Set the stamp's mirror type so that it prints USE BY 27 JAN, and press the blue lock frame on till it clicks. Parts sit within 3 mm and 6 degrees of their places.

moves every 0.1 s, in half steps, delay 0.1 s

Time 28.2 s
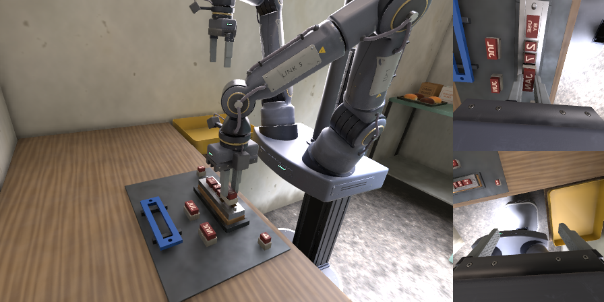C526 R497526466500600500459500591110e541472531 L509590377500600500587500550019e572484376

hold
L499502502
L499506502
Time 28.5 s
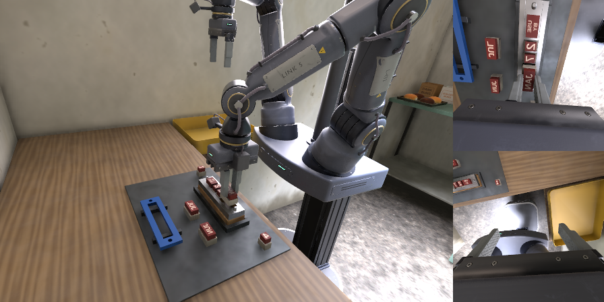C526 R497526466500600500459500591110e541472531 L509590377500600500587500550019e572484376

L500510500
L502512501
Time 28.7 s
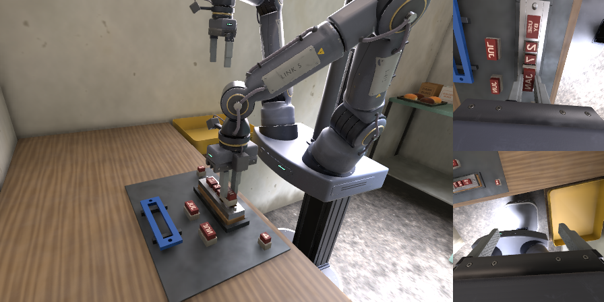C526 R497526466500600500459500591110e541472531 L509591377500600500587500550019e571485376

L502516501
L502516501
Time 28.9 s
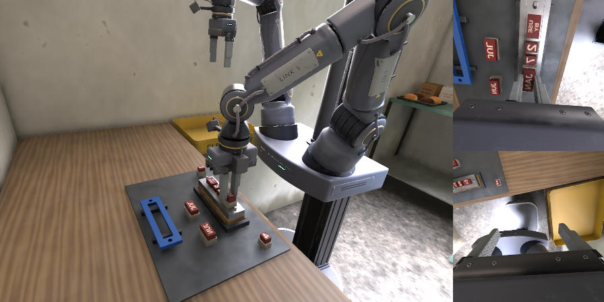C526 R497526466500600500459500591110e541472531 L509593377500600500587500550019e570485375

L502514501
L502510501
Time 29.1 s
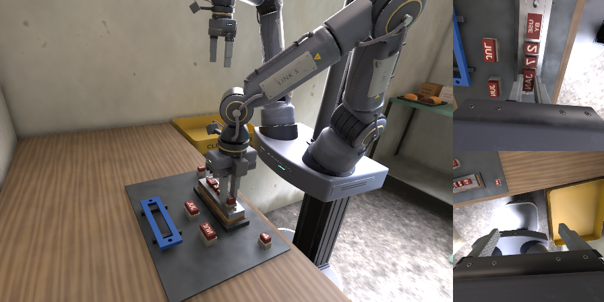C526 R497526466500600500459500591110e541472531 L509595377500600500586500550019e569486375

L502506501
hold
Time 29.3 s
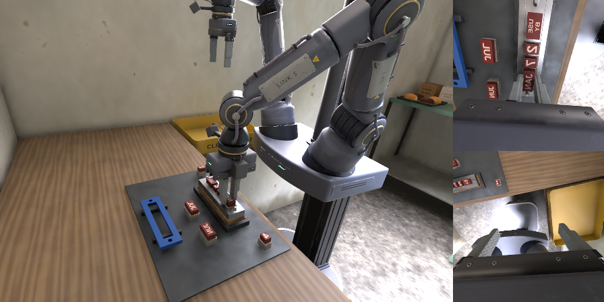C526 R497526466500600500459500591110e541472531 L509596377500600500587500550019e568486375

hold
L502502501500500500516
hold
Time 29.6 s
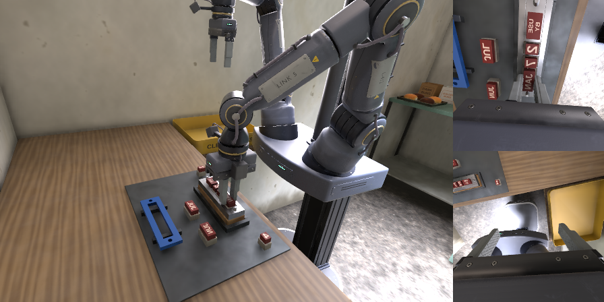C526 R497526466500600500459500591110e541472531 L509596377500600500586500550019e568486375

hold
hold
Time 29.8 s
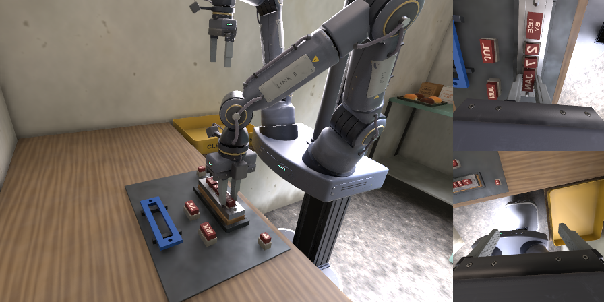C526 R497526466500600500459500591110e541472531 L509596377500600500587500550028e568486375

hold
hold
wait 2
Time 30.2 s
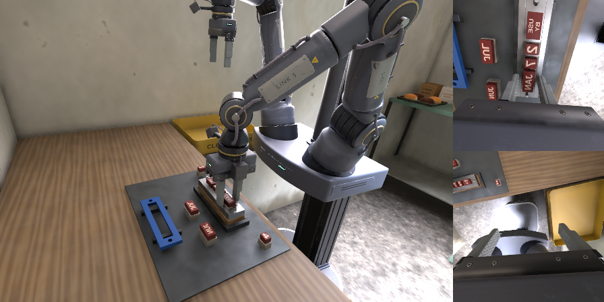C526 R497526466500600500459500591110e541472531 L509597377500600500586500550035e568487375

L502488501500500500531
L502476501
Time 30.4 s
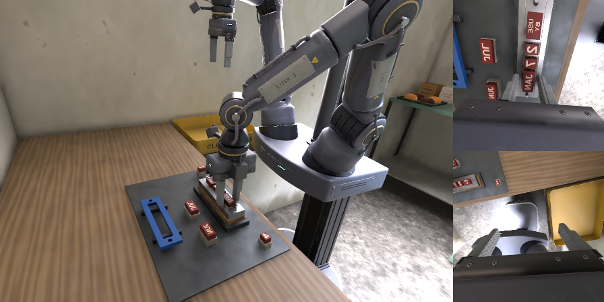C526 R497526466500600500459500591110e541472531 L509596377500600500586500550035e568486375

L502462501
L500458500
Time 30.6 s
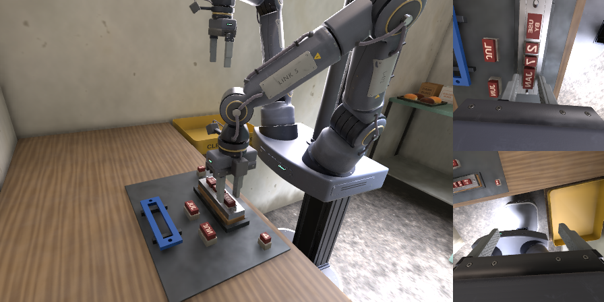C526 R497526466500600500459500591110e541472531 L509593377500600500586500550035e569486375

L488468497
L472484492
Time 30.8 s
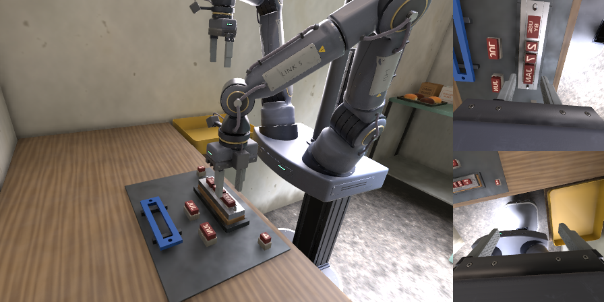C526 R497526466500600500459500591110e541472531 L508589377500600500586500550052e572484376

L446494485
L422500477
